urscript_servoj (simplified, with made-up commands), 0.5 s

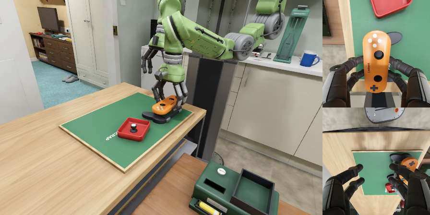R joints -19 -52 61 115 117 142 58, 343 -141 130, 27 -4 -96, 13 99 0, 60, tips 18 -38 146, 18 38 146, -18 38 146, -18 -38 147. L joints -32 -12 62 58 128 138 -118, 435 -29 58, 0 0 -100, -13 -99 0, 49, tips 18 32 146, 18 -33 146, -18 -33 146, -18 33 146. Torso joints 767. Base. Camera 970 197 346, -80 -38 -47, -46 89 6
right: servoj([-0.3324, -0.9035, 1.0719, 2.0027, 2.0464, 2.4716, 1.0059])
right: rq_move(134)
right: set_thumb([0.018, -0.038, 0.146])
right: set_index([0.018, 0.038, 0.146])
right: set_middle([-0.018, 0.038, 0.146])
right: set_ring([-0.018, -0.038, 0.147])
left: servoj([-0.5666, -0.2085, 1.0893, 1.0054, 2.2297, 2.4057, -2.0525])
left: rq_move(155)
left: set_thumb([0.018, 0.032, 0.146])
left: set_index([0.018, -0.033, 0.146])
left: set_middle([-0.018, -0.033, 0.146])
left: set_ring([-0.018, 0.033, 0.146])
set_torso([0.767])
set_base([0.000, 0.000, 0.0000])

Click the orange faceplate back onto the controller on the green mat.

right: servoj([-0.3351, -0.9014, 1.0692, 2.0023, 2.0467, 2.4702, 1.0094])
right: rq_move(133)
right: set_ring([-0.018, -0.038, 0.146])
left: servoj([-0.5671, -0.1999, 1.0538, 1.0133, 2.2550, 2.3700, -2.0268])
left: rq_move(186)
left: set_thumb([0.018, 0.003, 0.136])
left: set_index([0.018, 0.009, 0.129])
left: set_middle([-0.018, 0.009, 0.128])
left: set_ring([-0.018, -0.009, 0.129])
set_base([0.000, 0.000, -0.0001])
